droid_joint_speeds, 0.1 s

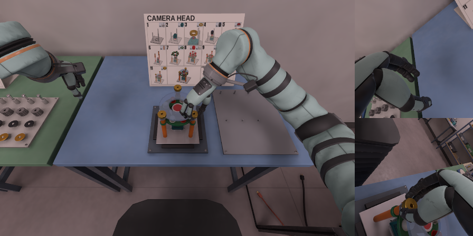R joints 61 36 -33 106 -122 117 97, 395 -53 152, 0 1 -100, -46 89 1, 18, tips 14 24 104, 20 53 105, 5 57 106. L joints 134 88 -125 132 -134 77 -108, 445 283 205, 1 0 -100, -94 -34 -1, 39, tips 13 -13 105, 20 -65 105, 5 -65 106. Torso joints 251. Base. Head 0 48. Camera 129 0 509, 58 0 -82, 0 -100 0

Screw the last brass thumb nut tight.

[0.00, 0.01, 0.00, 0.00, 0.01, 0.00, 0.00, 0.96, 0.000, 0.000, 0.000, 0.000, 0.012, 0.002, 0.002, -0.010, -0.004, 0.00, -0.01, 0.00, 0.00, 0.00, 0.01, 0.01, 0.52, 0.000, 0.000, 0.000, 0.000, 0.000, 0.000, 0.000, 0.000, 0.000, 0.000, 0.000, 0.000, 0.00, 0.00, 0.00]
